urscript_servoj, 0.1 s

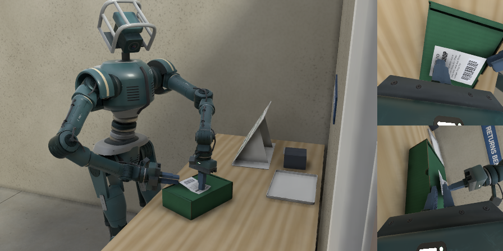R joints 43 55 -104 111 -78 -39 49, 396 -100 100, 74 65 -19, 24 0 97, 14. L joints 77 -7 -103 49 90 -69 -40, 512 -78 92, 0 -8 -100, -99 13 -1, 0. Torso joints 486. Base. Camera 1322 -1225 768, -58 76 -28, 80 60 -1
servoj([0.7439, 0.9513, -1.8202, 1.9410, -1.3681, -0.6871, 0.8527]) # right
rq_move(223) # right
servoj([1.3389, -0.1229, -1.7969, 0.8579, 1.5702, -1.2041, -0.7004]) # left
rq_move(255) # left
set_torso([0.486])
set_base([0.000, 0.000, 0.0000])

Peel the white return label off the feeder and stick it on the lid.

servoj([0.7221, 1.0257, -1.8332, 1.9928, -1.4320, -0.7007, 0.8846]) # right
servoj([1.3181, -0.1315, -1.8010, 0.8280, 1.5697, -1.1906, -0.7204]) # left
rq_move(254) # left
